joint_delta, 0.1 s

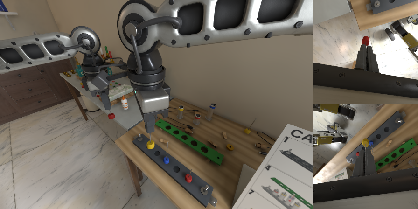R joints 124 -4 -97 92 -55 81 -36, 308 105 1033, 0 0 -100, 80 60 0, 2. L joints 121 67 -105 113 -74 97 -7, 381 298 1009, 0 0 -100, -80 -60 0, 1. Torso joints 356. Base. Camera 125 27 1245, 78 25 -58, 30 -95 0

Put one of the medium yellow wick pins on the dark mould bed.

R500499500499500501500498 L500500500499499500499499 B500500442
